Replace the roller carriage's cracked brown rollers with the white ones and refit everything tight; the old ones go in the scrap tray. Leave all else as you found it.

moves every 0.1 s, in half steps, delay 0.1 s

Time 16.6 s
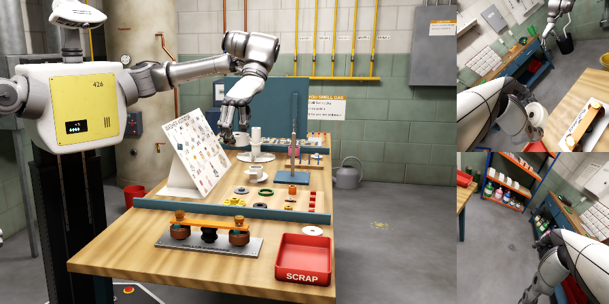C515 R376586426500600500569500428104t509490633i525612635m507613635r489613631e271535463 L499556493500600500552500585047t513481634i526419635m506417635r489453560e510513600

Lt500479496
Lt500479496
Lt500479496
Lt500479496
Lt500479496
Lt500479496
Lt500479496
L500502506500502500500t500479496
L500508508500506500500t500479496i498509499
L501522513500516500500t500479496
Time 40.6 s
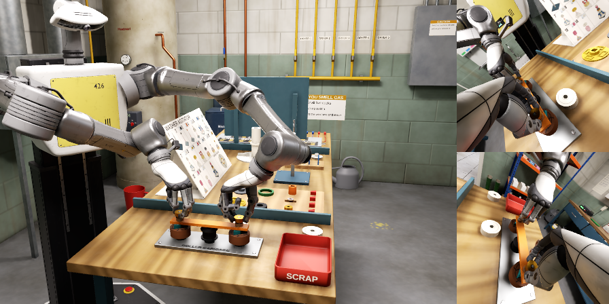C515 R460613509499600500575500434018t516533634i525567635m506569635r489544568e391534461 L501613499500600501596500473019t516467634i526431636m507432634r489456569e493533559

R497496500501390499500t502523492r500500497e424470456 L497498503497390500500t501483495i499510497m500504498r500500497
R497498500501390499500t502523492r500501497 L497498503499390501500t501480494i499511497m500505498r500500497
R497498500501390499500t502523492r500501497e466438488 L496498504497390503500t502478492i498512496m500506497r500499497
R497498500503392500500t502524492i498490497r500501497 L496496504496392501500t502476491i497513496m500507497r500499497
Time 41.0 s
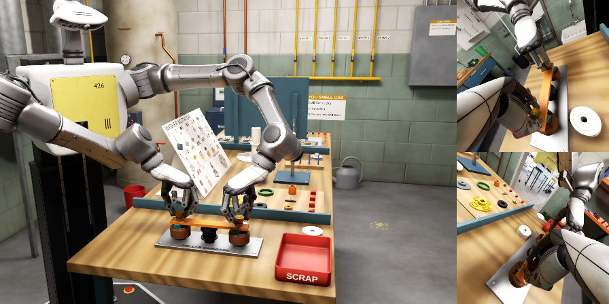C515 R459613509499600499600501507018t516533634i526566635m507569635r489544564e377526452 L501613499501600501587499549018t516467634i526432636m507433634r489456565e505524579

R499498501503392500500t502524492r500501498 L494496503497392500500t502476491r500499497
R499498501503392500500t501524492r500501498 L494496503497392500500t502476491r500499497
R501496499501392499500t501524491m499489496r500502499e618394625 L493496501497390500500t502476491
R500494497501402499500t501518494i499494498m500493497r500501499 L493496501497402500500t501483494i499509497m500505498
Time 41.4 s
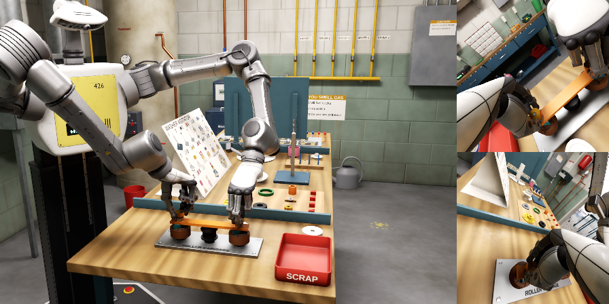C515 R459613509500600500566500575018t516532634i525565635m507567634r489546561e385503462 L501613499500600501527499596018t516467634i525432636m507433634r489455561e508514593

R499494496500440503500t500506499i500499500m500499500r500500501e555492555 L493496501499440499500t500495499i500503499m500501499r500500501
R500496497500488503500t500501500i500501500m500501500r500499501 L492498500500490500500t500501500i500499500m500500499
R500496500500546500500t500499500i500501500m500501500r500499501 L490496498500546500500m500499500
R501498501501588499500 L494498500500588500500i500499500
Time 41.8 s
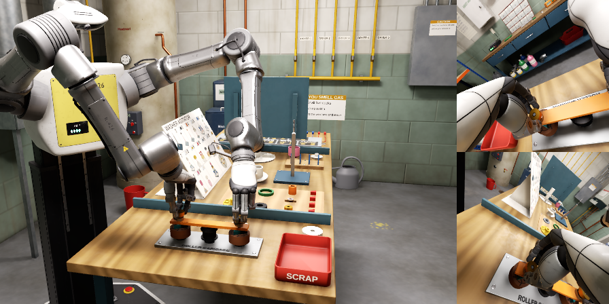C515 R459613509500600500541500591021t515531634i525567635m507569635r489546561e396497474 L501613499499600500498500600022t515469634i526431636m507432634r489454562e504504589

R497498503500606500500i500501500m500501500 L499498501499604499500t500500499i500499500
R494500500499608501500t500499500i500503500m500503500e407624401 L501498501500608500500t500502500i500496500m500498500
R494498497499608499500t500498499i500507500m500505500r500499503e435630432 L500498500500608500500t499505500i500494500m500494500r500501503
R499496499499610496500r500499506 L500498500500608500500t499505501m500493501r500501506
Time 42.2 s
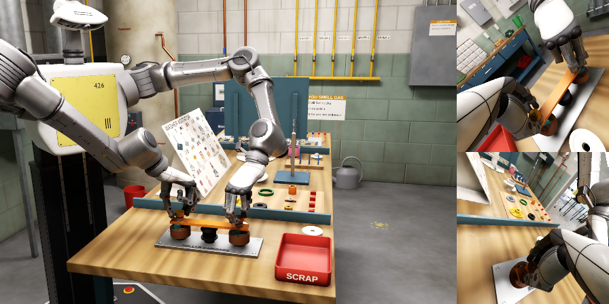C515 R459613509498600500592502539025t515528634i525569635m507571635r489545561e379512456 L501613499501600500567499575026t515471634i526428636m507429634r489454562e508519591

R500496503500610497500t500498500r500499506e517582500 L499498501500608500500t500503501m500497501r500501506
R501496504499608499500i500502500m500502500r500499506 L497498500501610501500r500501506
R501498504499608499500e570538538 L496498499503610500500t500499500
R500500503499610499500t500502500i500499500m500499500r500500503 L496498499501608499500t501496500i500504500m500502500r500501503
